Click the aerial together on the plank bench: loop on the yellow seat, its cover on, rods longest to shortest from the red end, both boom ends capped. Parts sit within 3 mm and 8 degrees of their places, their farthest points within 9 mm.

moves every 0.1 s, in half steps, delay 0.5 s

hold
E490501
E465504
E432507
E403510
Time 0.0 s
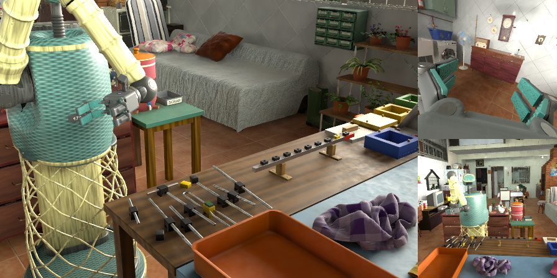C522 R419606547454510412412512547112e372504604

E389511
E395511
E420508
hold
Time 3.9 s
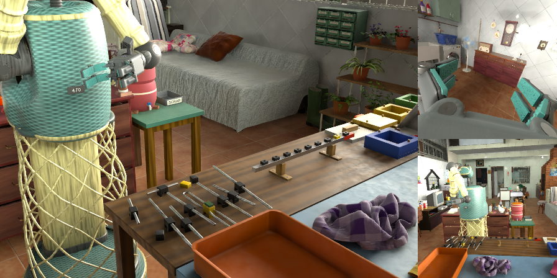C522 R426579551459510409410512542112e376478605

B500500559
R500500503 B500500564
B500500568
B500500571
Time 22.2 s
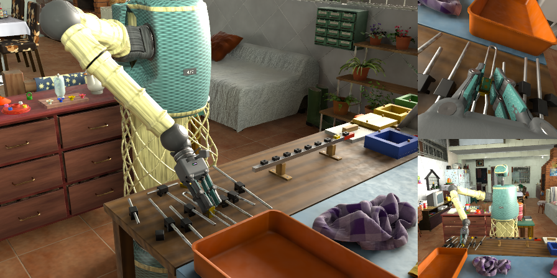C522 R497669543547565440421500438021e388546595

R530458526
R542460538
R555460549
R564464559
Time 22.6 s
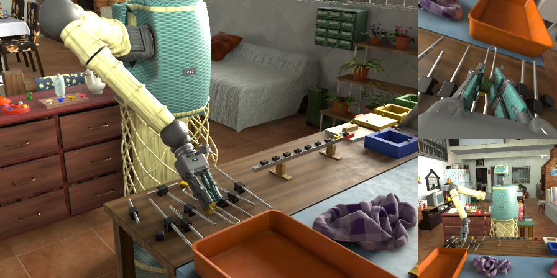C522 R498664544547565440421500438021e387542596

R572464565e570464509
R575466568e576462512
R577468569e578468513
R577472569e577472514
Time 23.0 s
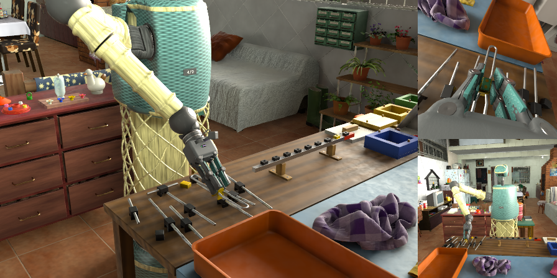C522 R505656550547565440421500438021e393535598

R577474569e579474515
R577476569e580478518
R578478570e581478521
R578480572
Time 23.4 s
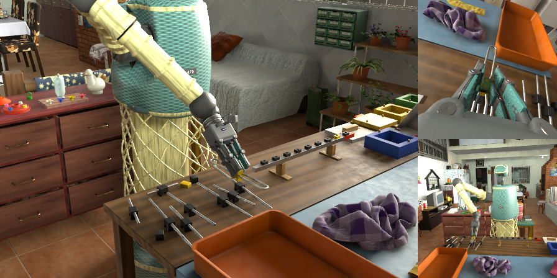C522 R523648566547565440421500438021e411525601

R578482570
R578484570
R578482572e582488532
R578482572e584486537
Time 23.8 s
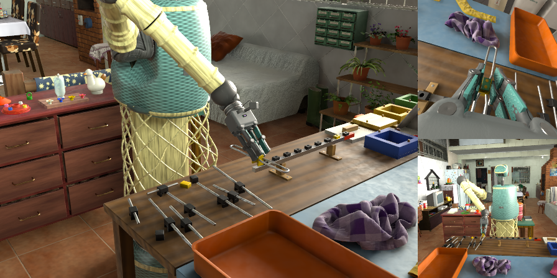C522 R540643582547565440421500438021e429519605

R578482572
R578484572
R577488569501502498500
R578492570e580502542
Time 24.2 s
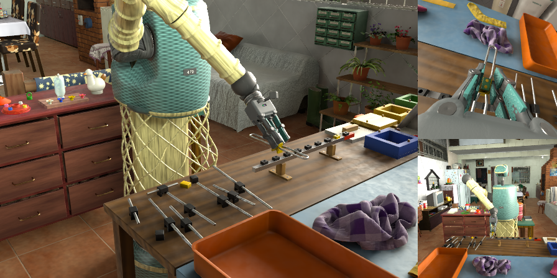C522 R555639595547565440421500438021e443517609

R578494572
R579496574
R576500571
R573504567
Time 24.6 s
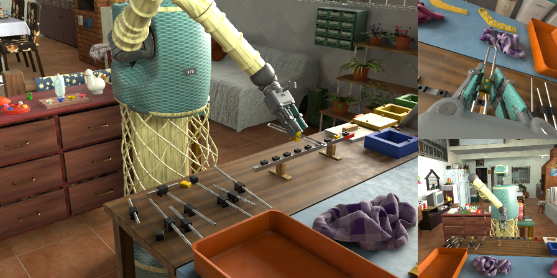C522 R572636611546565440421500439021e461515617

R570504564e569516546
R559508555
R548512545
R533516530
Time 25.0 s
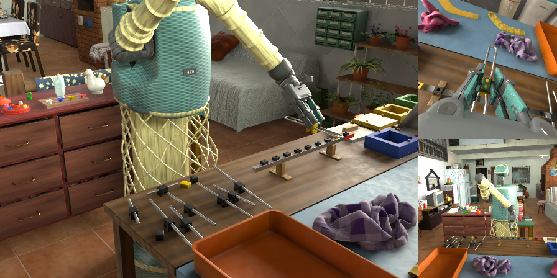C522 R589635627546565440420500440021e478516627

R521518518
R511514509
R503510503
R499506502
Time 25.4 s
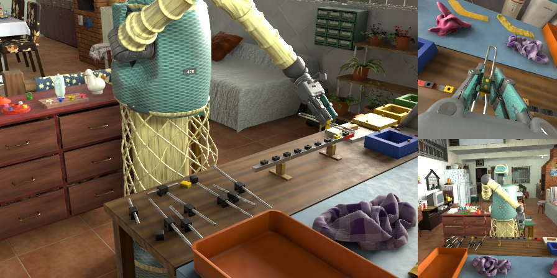C522 R605637641546565439420500439021e495521637

R497504501
hold
R500500500
hold
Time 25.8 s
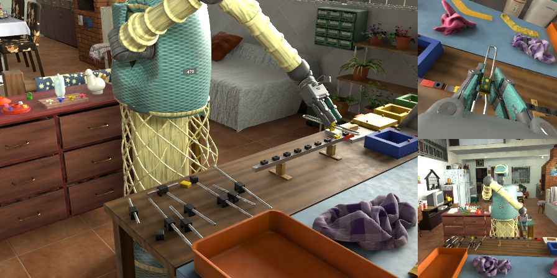C522 R608640644546565440421500439021e499525639

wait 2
R501500503
R505500504
R510502511
R518506519
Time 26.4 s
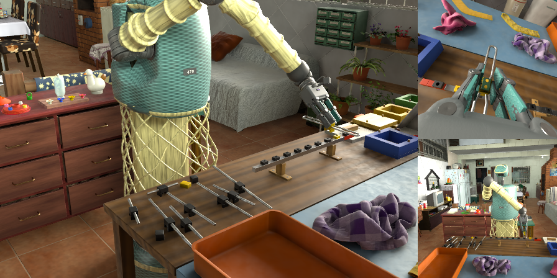C522 R608641644547565440421500439021e499525639

R527508527e522528505
R534510532e521548492
R532512532e519560482
R528512526498498499500e515560481
R520512520e513540490
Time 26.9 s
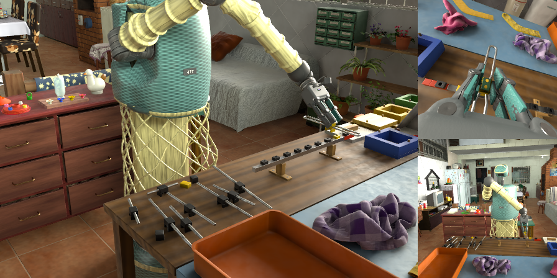C522 R610642646546565440421500439021e501526640

R511510514
R504506506500500500500
R500504500
hold
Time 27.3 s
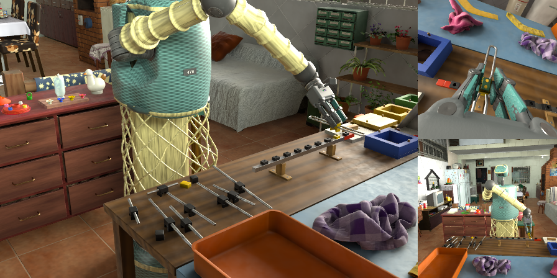C522 R616644652546565440420500439021e504535638

hold
hold
hold
hold
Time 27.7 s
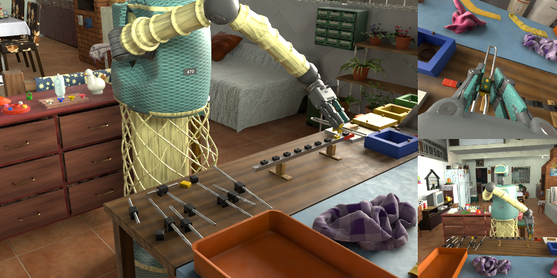C522 R619646655547565440421500439021e507541637

R500500500
R500504500
R500510500
R500514500
R500514500
R500514500
R499514502e501520492
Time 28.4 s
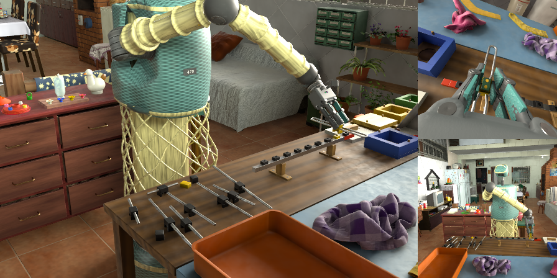C522 R618646654547565440421500439021e507541637

R499514502e498530484
R500514500e497530483
R500512500e497528483
R499508502e498516490
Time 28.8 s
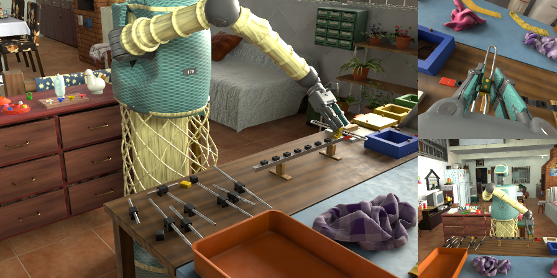C522 R619649654547565439421500439021e508542637

Re500510496
hold
hold
R499512502
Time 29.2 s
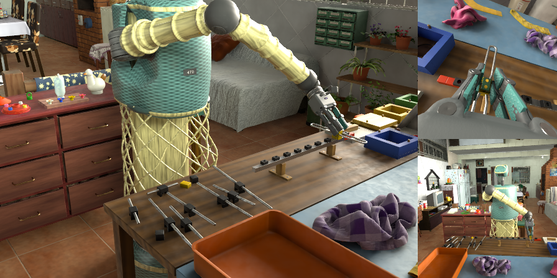C522 R619652654547564439421500439021e507549634

R499516502
R499520502
R499522502
R499522502
hold
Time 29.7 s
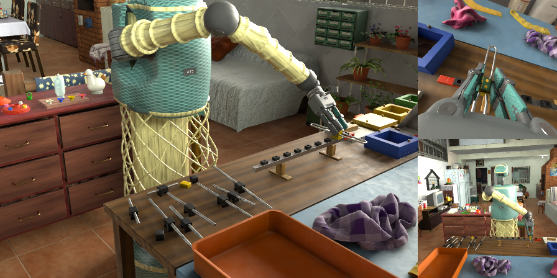C522 R618652654547564439421500439021e507550633

hold
R499516502
R499510502
R500502500
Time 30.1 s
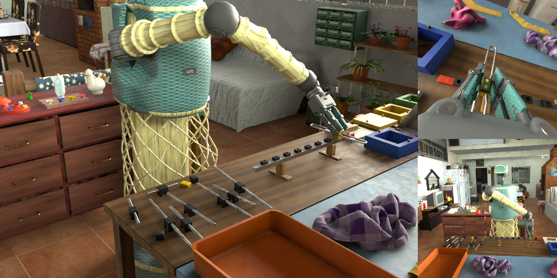C522 R618652654547564439421500439021e507550633

R500498500
R500496500
hold
hold
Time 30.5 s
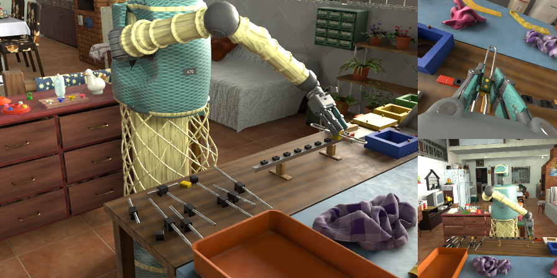C522 R618652654547564439421500439021e507550633

R500498500500500500500
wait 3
R500498500500500500510
R500498500500500500509
R500498500501500503500
hold
hold
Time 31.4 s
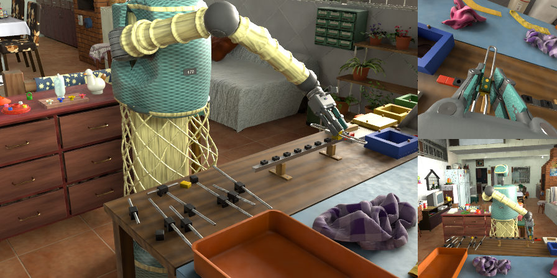C522 R618652654547564439421500439021e507550633

R499502502
hold
R499498502
R499492502
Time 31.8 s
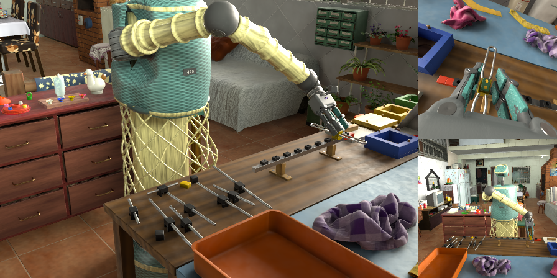C522 R619652654546565439421500439030e507550633

R497482503
R494472504
R492458508
R489450506500498500500
R479446504
R465452495500498500500
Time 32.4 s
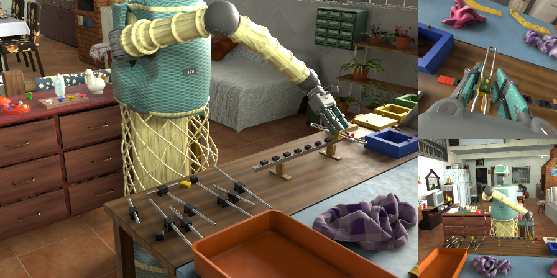C522 R618651654546565439421500439030e506549633

R450464484502496501500
R439476475502492501500
R426490465501490503500
R415502460501492503500
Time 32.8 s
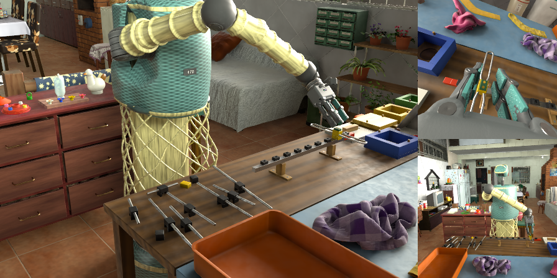C522 R616641656547565440421500438030e502541632

R410508456501490503500e415478449
R407512452501490503500e409482449
R407512452503490503500e407488452
R407512454503490503500
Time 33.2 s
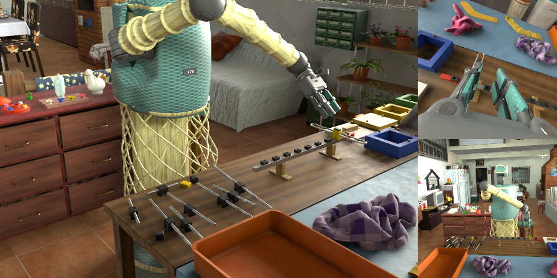C522 R604634652549565442424500435030e489534624

R408512455501490503500
R408516455501490503500
R409518453503490503500
R409518453503490503500
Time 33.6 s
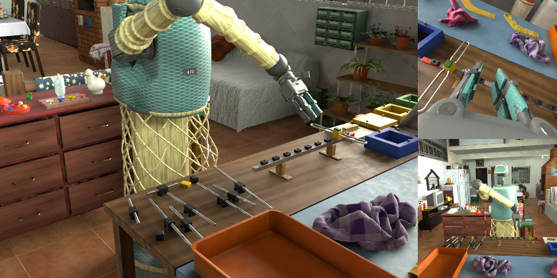C522 R584636642553567447429499429030e469531612

R408516455501490503500
R408516455501490503500e389500479
R408516455501490503500
R408516455501490503500
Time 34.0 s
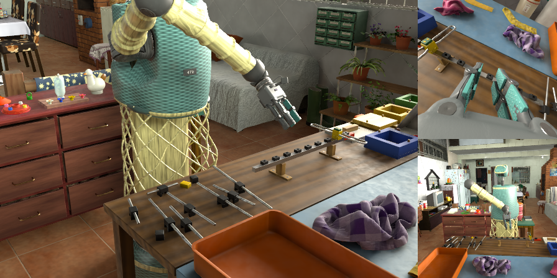C522 R564639632556568452436499424030e446531603

R408518455503490503500
R408518455503490503500
R409518453501490503500
R410518456501490503500
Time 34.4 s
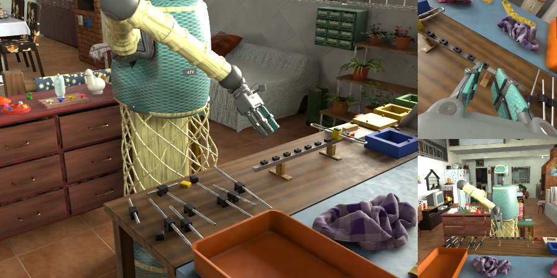C522 R546642623558569457441499419030e428532598

R410520456501490503500
R410520456503490503500
R408522455502490505500e408492534
R410524456500490504500e418490536
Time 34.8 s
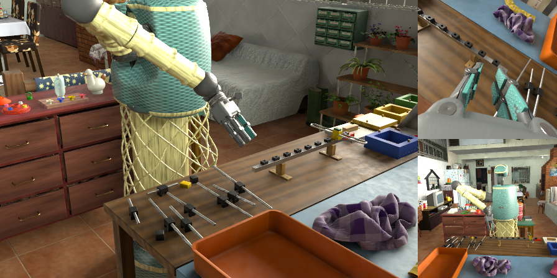C522 R525646612560571463448499415030e400534597

R416524458501490503500e430492535
R423524461501492503500
R436526467501494503500
R451528476501494503500
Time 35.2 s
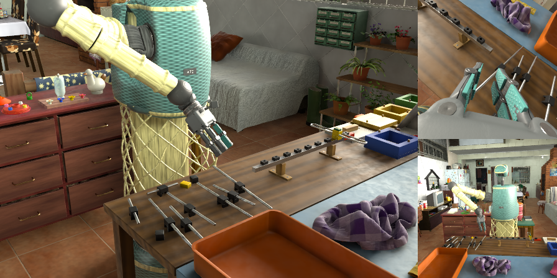C522 R505651602562572469455500411030e375537602

R468526484501496503500
R481522489
R491516496
R498510499
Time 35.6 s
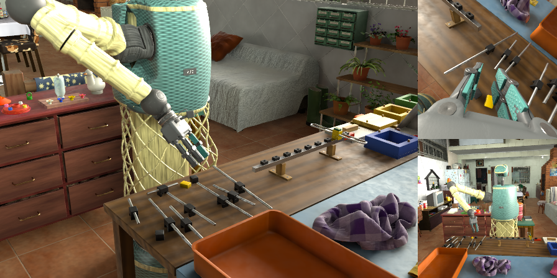C522 R484657592563573474463500407030e355537610

R502506501
R502502501
hold
hold
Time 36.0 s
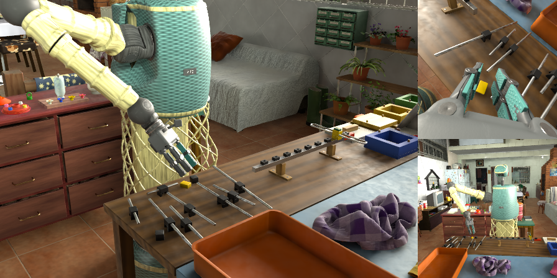C522 R478662589563574477465500406030e352539611

hold
hold
hold
hold
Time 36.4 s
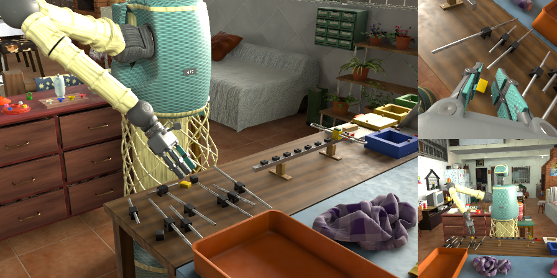C522 R478663589563574477465500406030e352540610

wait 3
R500500504498502499500
R497502507497506497500
R492504512497512492500
R488508517497516488500
R489510515494514489500
R492514512495510491500
R498516505498506495500
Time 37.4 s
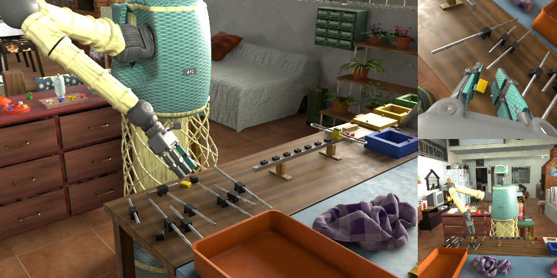C522 R478663589563574476464499407030e352540611

R499518502
R499514502
R499510502
hold
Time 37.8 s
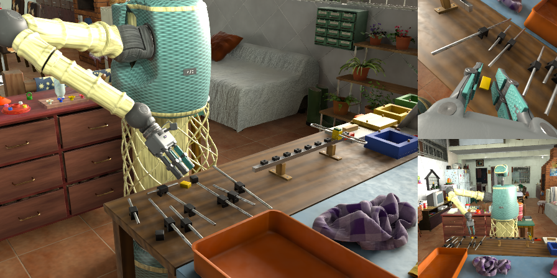C522 R475665592565568466454499411030e338559613

R502500501
hold
hold
R499498497
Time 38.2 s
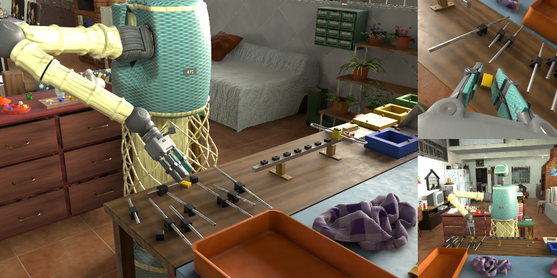C522 R475668592566567465453500412030e337563613

R498498495
R497500492
R495500491
R493500490
R495500491
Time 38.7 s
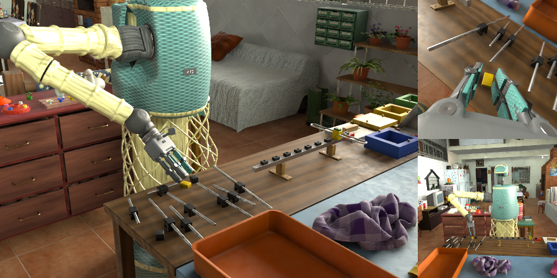C522 R475669592566567465453500412030e337563613

R497500492
R498498495
R499498497
hold
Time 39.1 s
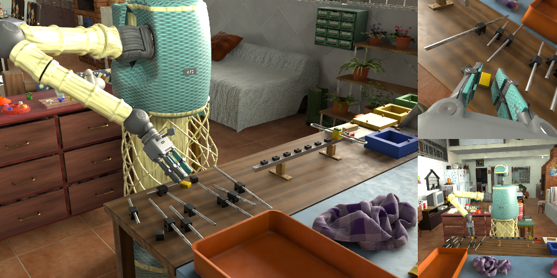C522 R474669590566567465453500412030e336563614

hold
R504498502
R505494504
R506486505
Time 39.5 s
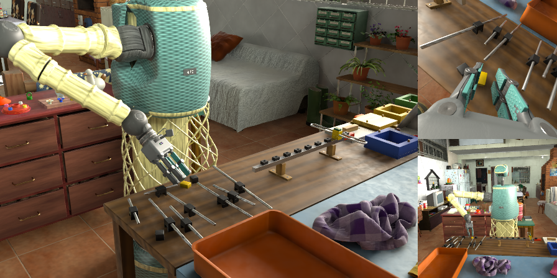C522 R473669589566567465453500412030e336563614

R511480505
R514478504
R515476500
R511482500
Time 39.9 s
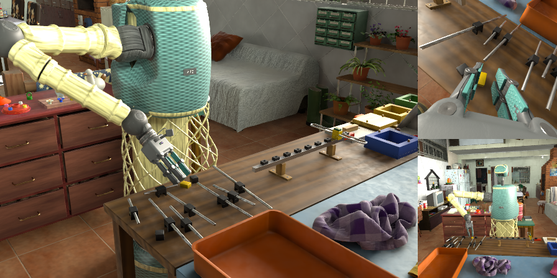C522 R473669589566567465453500412030e336562614

R506490501
hold
hold
hold
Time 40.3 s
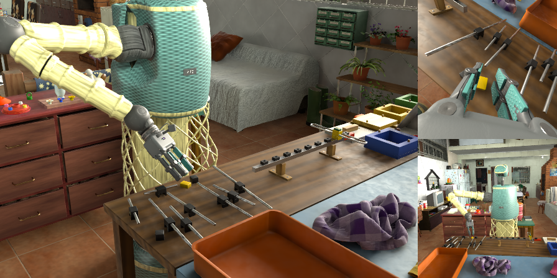C522 R475664589566567465453500412030e337560614

hold
hold
R502502501
R504506500
R508516497
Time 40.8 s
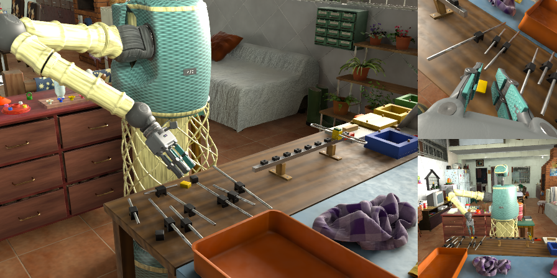C522 R477663589566567465453500412030e339557613

R509526495
R508530497500498500500
R505530498
R502526501
R499522502
R500514500
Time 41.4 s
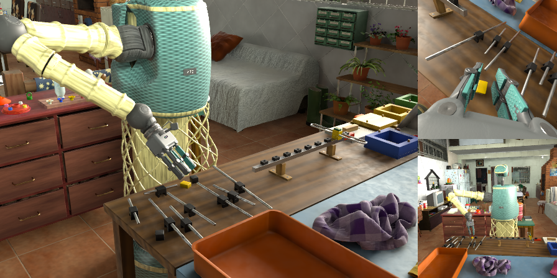C522 R478665589566567465453500412030e341560611

R500506500
R502506501
hold
hold
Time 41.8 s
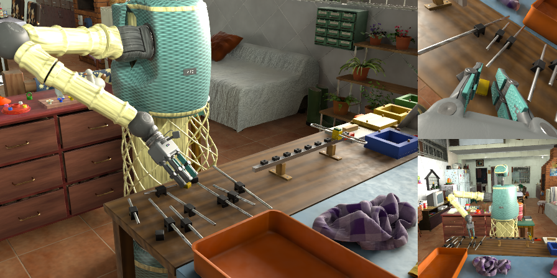C522 R479671588566567466454500411030e342564610

R502506501499500502490
R502506501499500502490
R502506501500500500480
R499506497
hold
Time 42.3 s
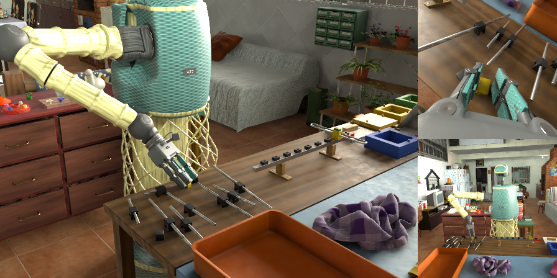C522 R478672588566567466454500411030e341565610

hold
hold
hold
R501504498
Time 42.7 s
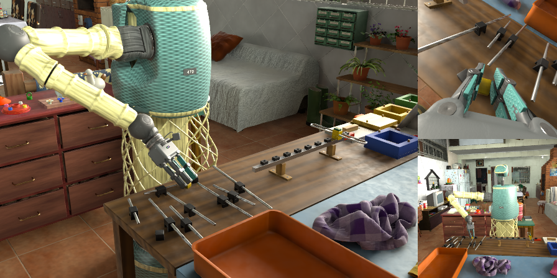C522 R479672589566567466454500411022e342565610

R501502498
R501496498
R501488498
R505476502
R512468508
R525462513500502500500
R540462518500504500500
R558464526500506500500
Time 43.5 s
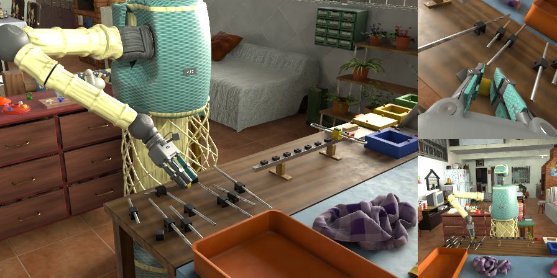C522 R478672588566567466454500411022e341565610

R573468533500506500500
R585470540500508500500e598472456
R592474545500508500500e616474455
R596476545500508500500e619480459
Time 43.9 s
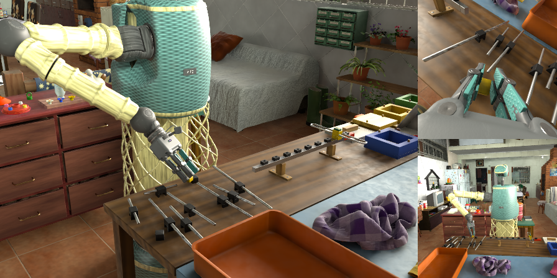C522 R482665590566567465453500412022e345559608

R596476545500508500500
R596476545500508500500
R596478545498508499500
R598478546498508499500
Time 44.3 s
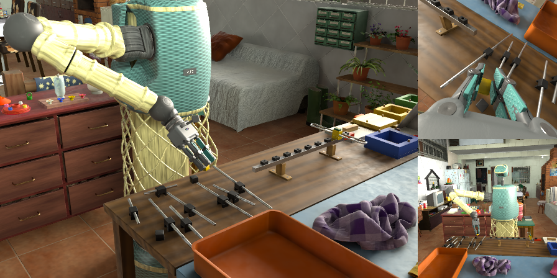C522 R499658598564567461448500415022e366553599

R598480546500508500500
R598480546501508498500
R595482547501508498500
R596482545500508500500
